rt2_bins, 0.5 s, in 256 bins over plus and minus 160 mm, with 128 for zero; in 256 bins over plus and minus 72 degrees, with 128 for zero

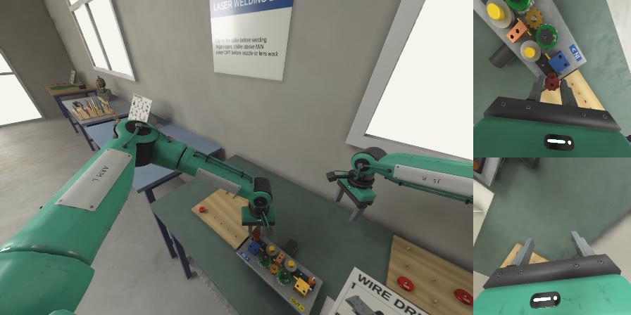R 647 -247 191, 0 -1 -100, 93 37 0, 78. L 524 51 103, -1 -1 -100, -26 96 -1, 34. Base. Camera 143 22 685, 81 22 -55, 26 -96 0

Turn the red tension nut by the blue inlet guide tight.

0 128 128 128 128 128 128 74 128 128 128 129 128 217 176 128 128 128
